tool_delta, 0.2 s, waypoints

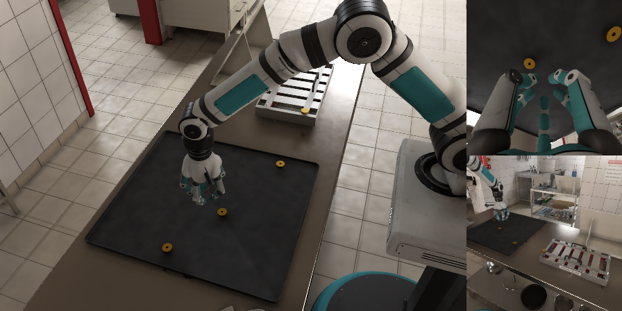R -109 844 739, 0 100 1, -82 0 57, 35, tips 0 -25 147, 24 -8 147, 15 21 147, -15 21 147, -24 -8 147. Base. Camera 933, -3 69 72, 100 4 0

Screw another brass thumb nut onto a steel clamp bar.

R565506505500501475501t500500500i500500500m500500500r500500500l500500500 B500500500
